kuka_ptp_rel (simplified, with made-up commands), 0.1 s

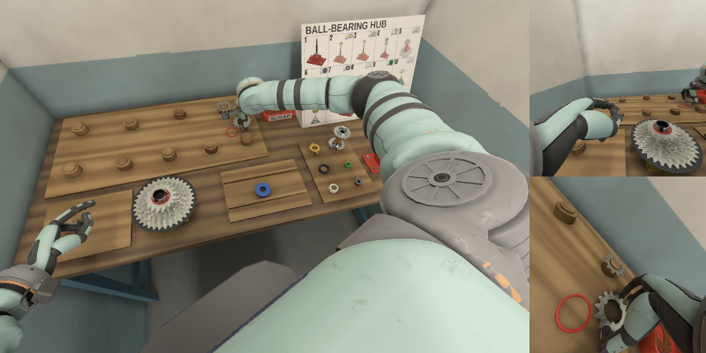R joints 57 57 -69 79 56 -61 89, 593 -337 17, 0 0 -100, 94 -34 0, 34, tips 13 7 94, 13 71 95, 5 38 53. L joints 0 25 -13 137 50 -70 66, 389 110 137, 17 -69 -71, -98 -5 -18, 0, tips 27 -66 80, 24 -92 102, 4 -34 54. Torso joints 283. Base. Camera 94 -43 579, 41 -34 -84, -58 -81 5

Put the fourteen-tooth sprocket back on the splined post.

R: PTP_REL {A1 0.10, A2 0.22, A3 0.08, A4 0.33, A5 0.24, A6 -0.27, A7 0.04}
R: GRIP(19.2)
